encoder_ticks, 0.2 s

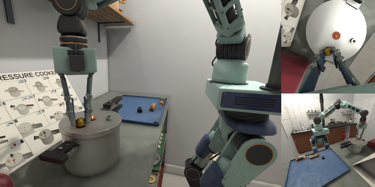R joints -61 53 -37 73 33 64 70, 493 393 965, 0 0 -100, -75 -66 0, 24. Torso joints 401. Base. Camera 235 719 1124, 25 -94 -23, -97 -26 2
1353,2650,1626,2881,2418,2778,2840,24,401,0,0,2048

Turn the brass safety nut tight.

1323,2670,1567,2883,2471,2793,3147,0,401,0,0,2048
